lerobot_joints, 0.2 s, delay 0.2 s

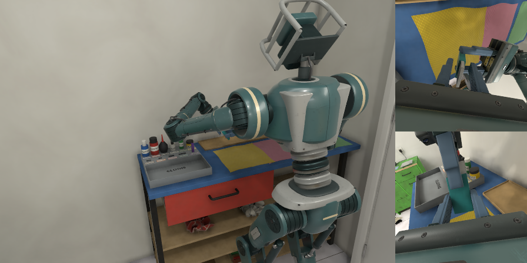R joints 27 17 -46 100 64 -37 -32, 465 100 127, 34 90 -27, 94 -35 -1, 37. L joints 63 40 -61 88 101 -87 23, 473 122 153, -20 -53 -82, -29 -77 57, 33. Torso joints 386. Base. Camera -745 644 685, 88 -28 -37, -33 -94 -6
{"right_j1.pos": 26.5, "right_j2.pos": 16.8, "right_j3.pos": -46.5, "right_j4.pos": 100.2, "right_j5.pos": 64.4, "right_j6.pos": -36.6, "right_j7.pos": -32.5, "right_grip.pos": 34, "left_j1.pos": 63.3, "left_j2.pos": 39.6, "left_j3.pos": -60.5, "left_j4.pos": 87.8, "left_j5.pos": 101.2, "left_j6.pos": -86.9, "left_j7.pos": 22.7, "left_grip.pos": 30, "t1.pos": 385.8, "forward.pos": 0.0, "left.pos": 0.0, "turn_left.pos": 0.0}

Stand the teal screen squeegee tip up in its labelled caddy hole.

{"right_j1.pos": 26.5, "right_j2.pos": 16.8, "right_j3.pos": -46.5, "right_j4.pos": 100.2, "right_j5.pos": 64.4, "right_j6.pos": -36.6, "right_j7.pos": -32.5, "right_grip.pos": 31, "left_j1.pos": 63.0, "left_j2.pos": 39.4, "left_j3.pos": -60.7, "left_j4.pos": 87.8, "left_j5.pos": 100.9, "left_j6.pos": -86.5, "left_j7.pos": 22.7, "left_grip.pos": 30, "t1.pos": 385.8, "forward.pos": 0.2, "left.pos": 0.0, "turn_left.pos": 0.0}
